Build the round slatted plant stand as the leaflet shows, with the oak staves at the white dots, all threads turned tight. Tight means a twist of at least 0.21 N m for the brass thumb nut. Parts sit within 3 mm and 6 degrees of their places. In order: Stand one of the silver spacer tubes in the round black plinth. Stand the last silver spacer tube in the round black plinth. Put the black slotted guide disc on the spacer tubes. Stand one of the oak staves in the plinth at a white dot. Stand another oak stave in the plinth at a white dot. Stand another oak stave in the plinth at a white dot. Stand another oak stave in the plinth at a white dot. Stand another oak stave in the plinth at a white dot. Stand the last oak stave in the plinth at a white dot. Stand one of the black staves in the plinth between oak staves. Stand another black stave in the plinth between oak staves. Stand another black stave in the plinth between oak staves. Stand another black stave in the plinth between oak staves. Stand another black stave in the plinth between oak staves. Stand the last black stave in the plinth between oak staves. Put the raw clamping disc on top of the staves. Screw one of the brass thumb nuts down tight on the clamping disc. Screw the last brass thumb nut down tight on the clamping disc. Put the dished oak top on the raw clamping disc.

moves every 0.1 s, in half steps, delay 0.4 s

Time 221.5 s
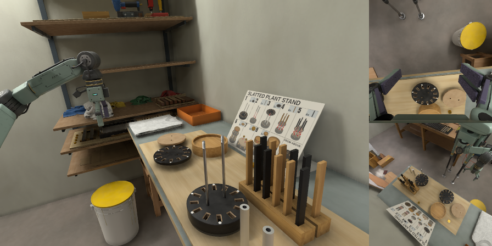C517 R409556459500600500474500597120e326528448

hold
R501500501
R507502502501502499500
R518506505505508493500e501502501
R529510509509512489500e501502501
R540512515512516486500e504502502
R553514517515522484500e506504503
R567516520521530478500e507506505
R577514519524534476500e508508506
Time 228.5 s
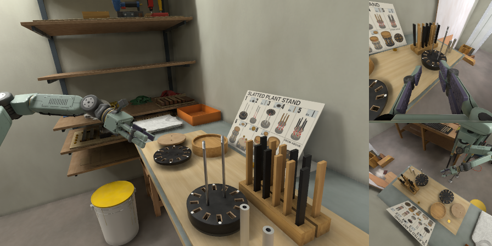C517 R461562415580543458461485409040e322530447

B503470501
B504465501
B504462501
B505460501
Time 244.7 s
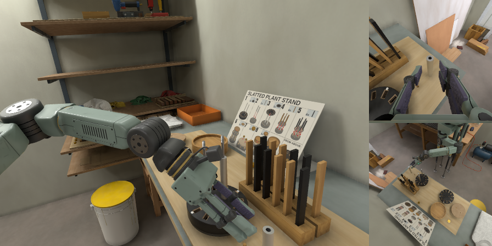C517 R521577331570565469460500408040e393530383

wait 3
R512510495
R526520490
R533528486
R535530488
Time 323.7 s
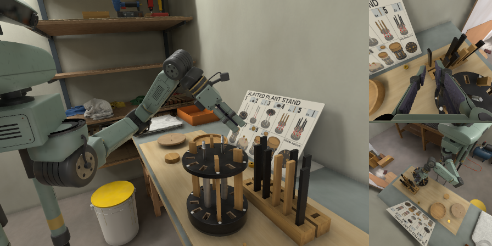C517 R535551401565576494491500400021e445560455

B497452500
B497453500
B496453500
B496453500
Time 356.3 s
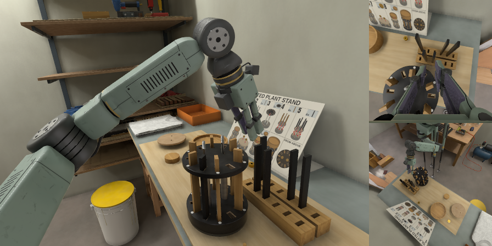C517 R539547375536590523552500415021e438535347

hold
hold
R500500500500500500500
hold
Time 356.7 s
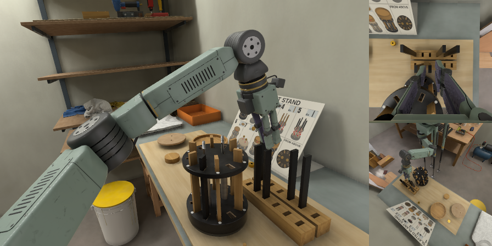C517 R550556379529595511537500407021e455536346

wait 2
R500518500
R500536503
R500544503
R500538500
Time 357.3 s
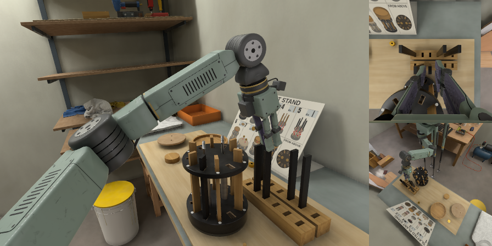C517 R551557379529595511537500407021e455536346

R500524497
hold
hold
R500500500500500500479
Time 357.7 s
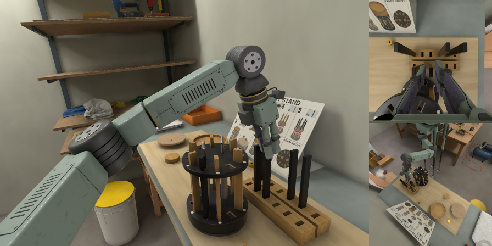C517 R550564380529595511537500407021e453540347

hold
hold
hold
hold
hold
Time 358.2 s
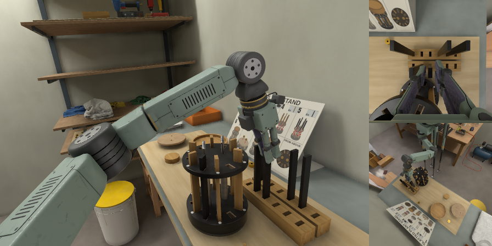C517 R551566379529595511537500407021e453541348

hold
hold
hold
hold
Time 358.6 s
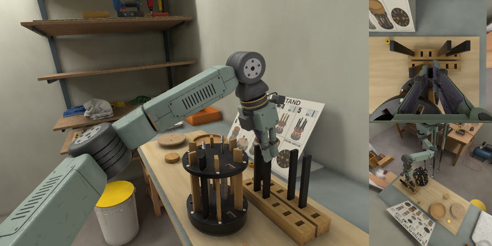C517 R551566379529595511537500407009e453541348

R500476500
R500450500
R500420500500498500500
R500400500500496500500
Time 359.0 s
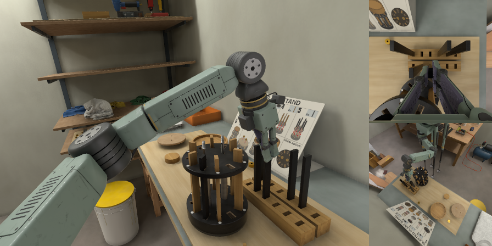C517 R551566379529595511537500407008e453541348

R500386500500490500500
R500380500501484499500
R500384500508484490500
R499390501512488481500e492458483
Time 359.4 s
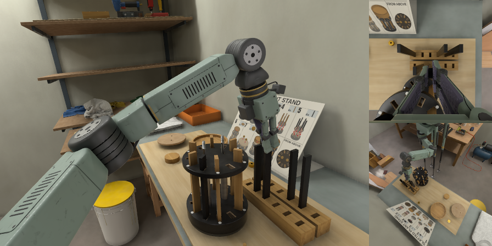C517 R551557379529595511538500407008e455536346

R487396509517484474500
R474408516516478472500
R459438518512470481500
R454466520508466490500
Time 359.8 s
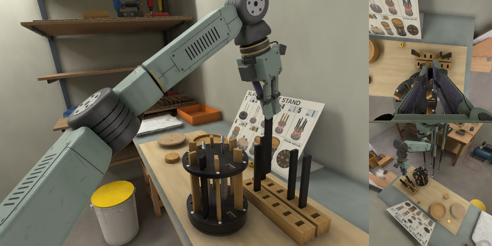C517 R551533379530594515546500411008e461522340

R457488518503470494500
R461498516500474500500
R448500520494468505500e487494498
R434500525488464511500e503500500
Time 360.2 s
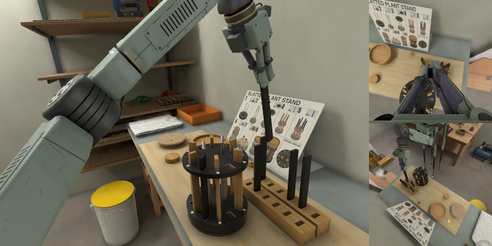C517 R545514382542586530559500419008e452516339

R429502526481470515500e516496497
R439504523476482519500e526480484
R458502514478492517500e531474480
R474500507484498512500
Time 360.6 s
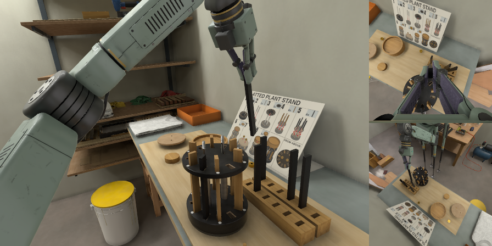C517 R536513386534585539575500434008e446515339

R487500504490500507500
hold
hold
hold
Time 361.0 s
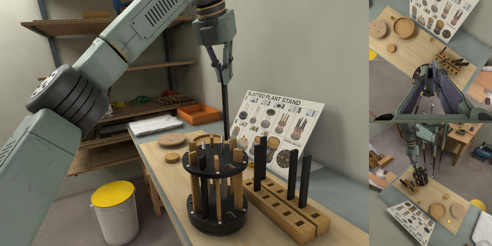C517 R523513390519593530584500446008e450512337

hold
hold
hold
R503512503501500499500
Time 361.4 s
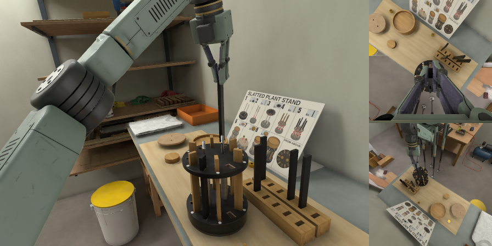C517 R522513391516595526584500446008e453511335

R504522507
R504526507
R503522503
R500522500
R499524499
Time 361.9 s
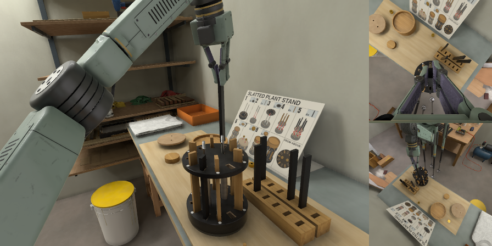C517 R522515391517595527584500446008e452511336

R500536500
R500550500
R499562501
R500570500499502499500
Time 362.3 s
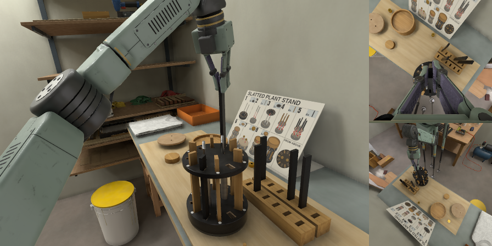C517 R523519392517595527584500446008e450514338

R501572501
R501574501
R500574500
R500572500
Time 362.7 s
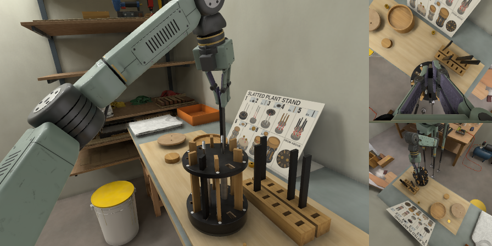C517 R522530392517595527584500446008e444520342

R500568500
R500560500
R500548500
R500534500500500500510
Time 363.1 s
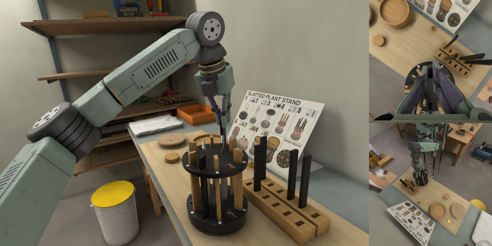C517 R523546392518595526584499446008e438529345

R500522500500500500508
hold
hold
hold
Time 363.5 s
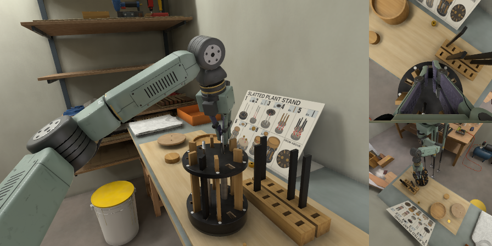C517 R522557392517595526584500446008e435536347

hold
R500480500
R501460499500500500505
R504452496
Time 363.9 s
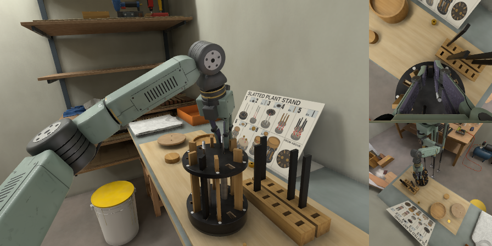C517 R523559392518595526584500446016e434537348

R507464493
R516478488501504499500e513496499
R528492477504506496500
R546500461507510496500
R562502446509514495500
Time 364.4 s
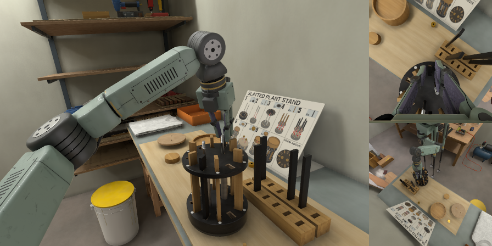C517 R523553391518595526584499446021e436534347

R574502436510516493500
R578504432510518491500
R581506429510518491500
R583506428509520489500
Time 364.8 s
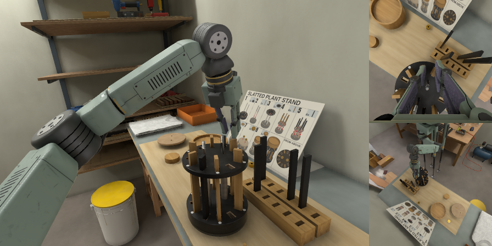C517 R529550387521594528582499442021e439533347

R578506432509518489500
R571504438509516489500
R555504453507514493500
R538502468504510496500
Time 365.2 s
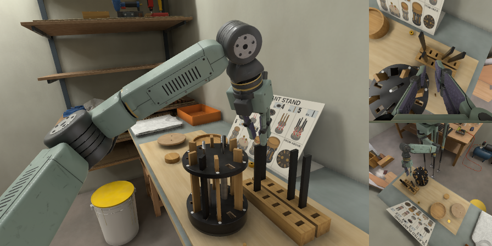C517 R545550373529590532574500433021e445534347

R518502484
hold
hold
hold
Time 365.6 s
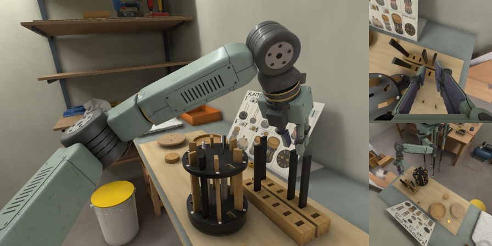C517 R559552360539586534565500424021e452534346

hold
B499503500
B498507500
B497512500
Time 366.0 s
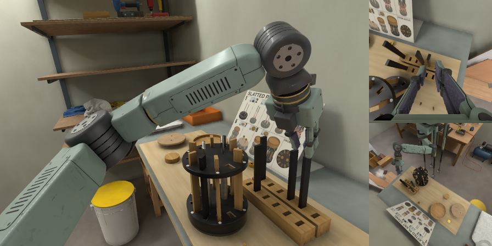C517 R562552358540585534564500423021e454534346

B496516500
B495521501
B493525501
B492529501
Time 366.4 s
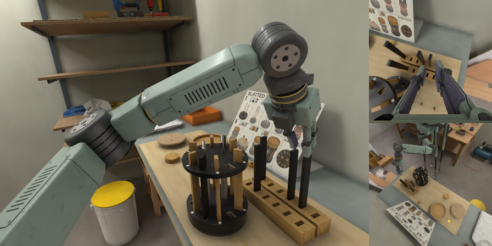C517 R561552359540585534564500423021e453534347

B491533500
B491536500
B490538501
B490541501
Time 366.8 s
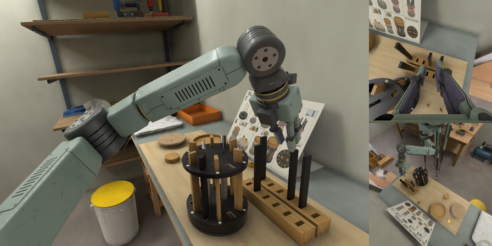C517 R556552368540585534564500423021e449534355

B489544501
B489544501
B488545501
B488545500
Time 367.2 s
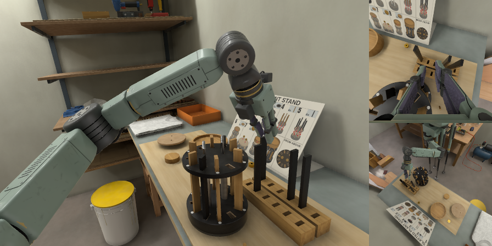C517 R548552382540585534564500423021e441534368

B488546500
B488544501
R501500499 B488543501
B489540501
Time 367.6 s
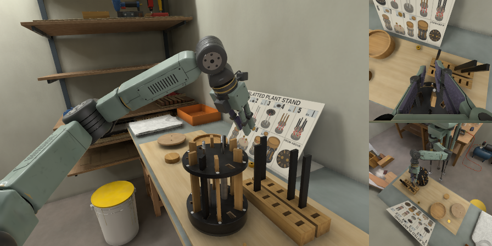C517 R538552399540585534564500423021e431534384

B490538501
B491535501
B492533500
B493529500
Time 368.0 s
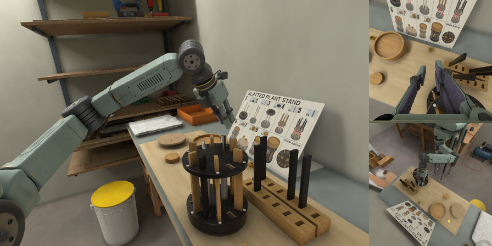C517 R527552416540585534565500424021e421534401

B494525500
B495520501
B495516501
B497511500
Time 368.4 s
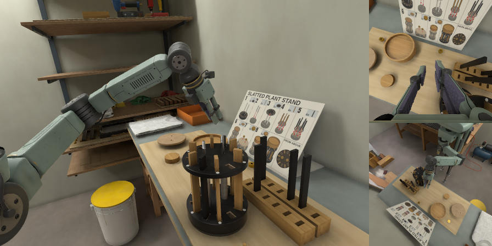C517 R520552429540585534565500424021e413534414

B498506500
hold
hold
hold
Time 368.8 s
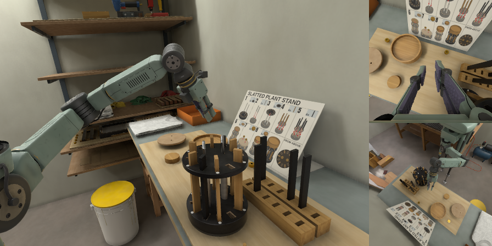C517 R515552437540585534565500424021e408534423

hold
hold
R516500485501504499500
R536502468503508494500
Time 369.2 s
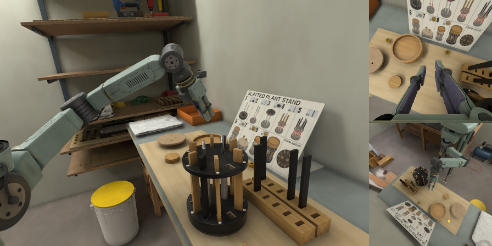C517 R515552437540585534565500424021e407534424

R559504446506514492500
R574504433508518490500
R583504425508518488500
R587504421508520488500
R586504422508520488500
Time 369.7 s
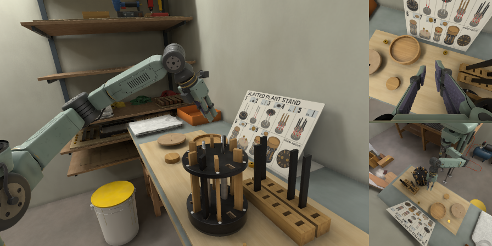C517 R518552434542584534563500422021e409535424

R585504421506520486500
R577504427506518486500
R570504437505518487500
R547512457503512492500
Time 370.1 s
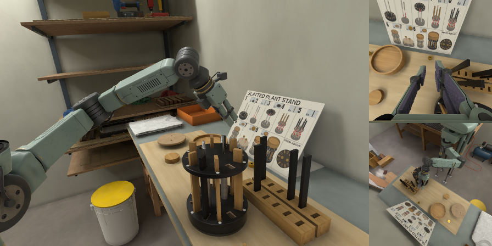C517 R535553419552579532552500415021e420535421

R528520474502506496500
R512516489500502497500
R503504497500502497500
R499500501
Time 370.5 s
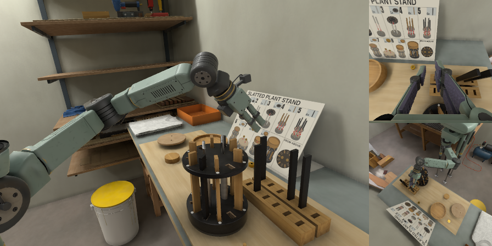C517 R551553404563573528540500408021e432537417

hold
hold
hold
hold
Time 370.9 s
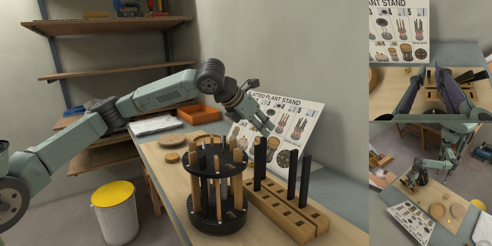C517 R555556401565571526538500407021e434538416

R500518503
R500536506
R500544506
R500538503
R500524500
R500510500
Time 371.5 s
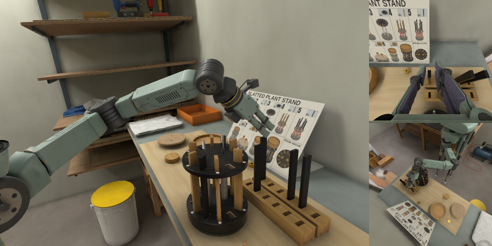C517 R555557401566571526537500407021e434539417

hold
R500500500500500500479
hold
R500500500
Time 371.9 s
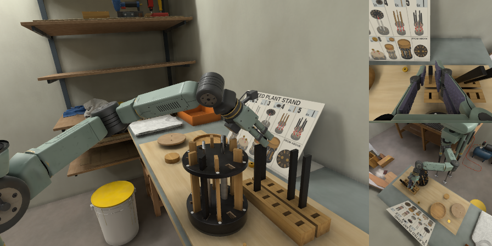C517 R555565402566571526537500407021e433543418

hold
hold
hold
hold
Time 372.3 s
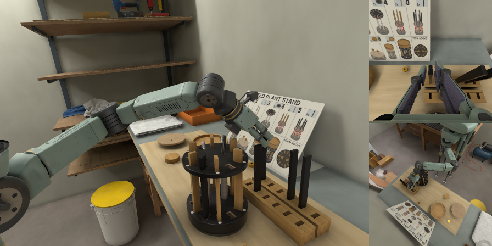C517 R555565402566571526537500407016e433543418

hold
hold
hold
R500476500
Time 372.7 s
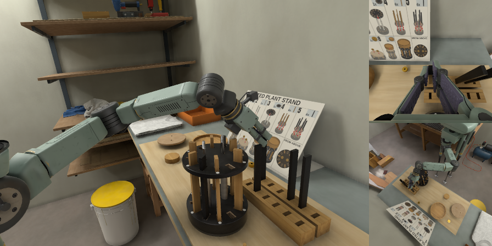C517 R555565402566571526537500407008e433543418

R500450500
R500418500500502500500
R500400500500506500500
R500388500500522500500
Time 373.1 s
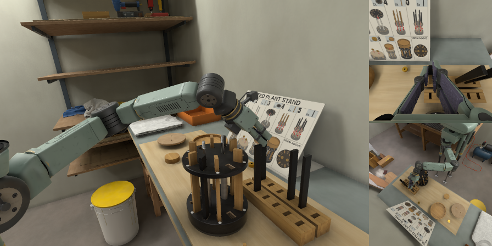C517 R555565402566571526537500407008e433543418

R499386501500538500500
R500390503500548500500
R501392504500550500500
R501396501501550499500
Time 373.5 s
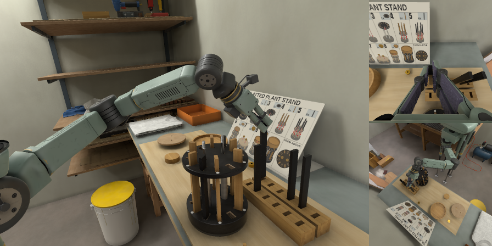C517 R555550402566571525536500407008e434536416

R499400501501548499500
R493424498501538499500
R483444496501530499500
R472464493501522499500
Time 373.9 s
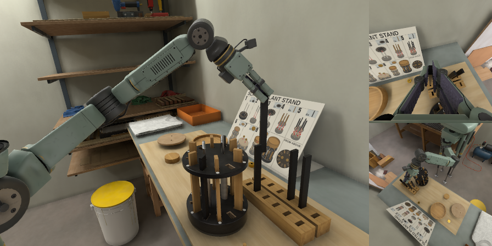C517 R555527402570571503505500400008e435530413

R458470492500522500500
R433468488500530500500
R410464481499540501500
R393470478499546501500e469512523
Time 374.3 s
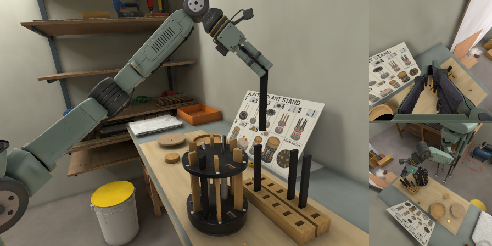C517 R553510402569571483476500403008e441523407

R385482475499550501500
R385496475500550503500
R386506476500550503500
R405526481500550503500e471530524
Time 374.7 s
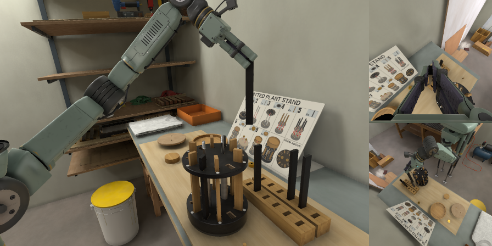C517 R540503399564571470457501410008e436522409

R431546487499548501500e469526523
R461554490500538503500e475520517
R481548493500528503500e482514510
R493528498e493506504
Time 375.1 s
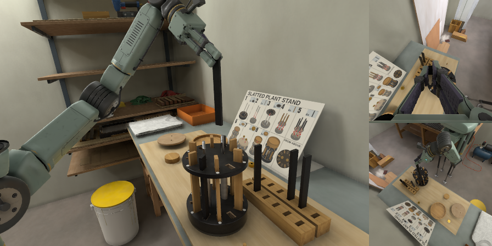C517 R516501394550571450429501430008e429527415

Re499502501
R500502500500500500500
hold
hold
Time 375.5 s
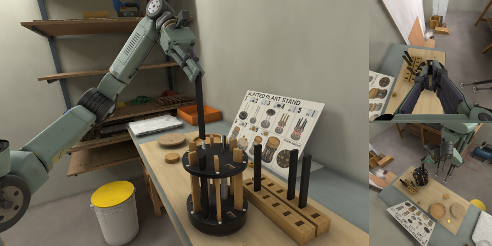C517 R506510392534571438412500452008e423532419

hold
hold
R500512508500502500500e489498502
R499524514499502499500e480500508
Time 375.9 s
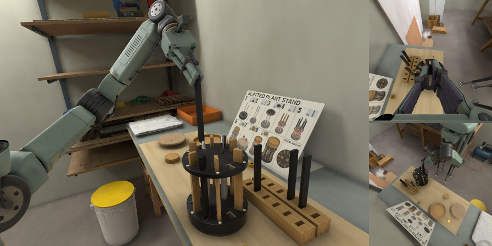C517 R506512392533571437411500454008e423532419

R498526513e477506510
R498522504
R500522500
R500526500
R500536500
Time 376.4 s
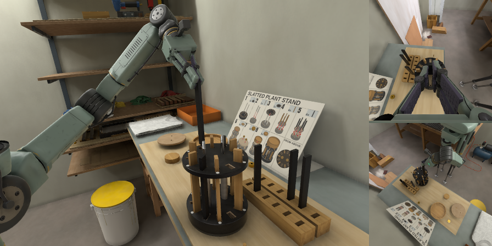C517 R506515394532570437411500454008e421532420

R501550499
R500564500
R500568500
R500572500
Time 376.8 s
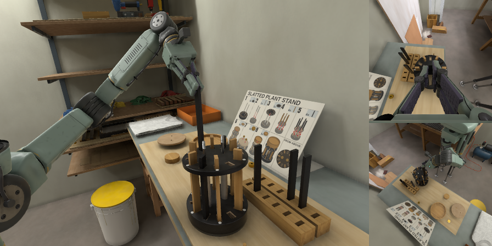C517 R506520394532571437411500454008e418535422

R500574500
R501574501
R500572500
R500566500
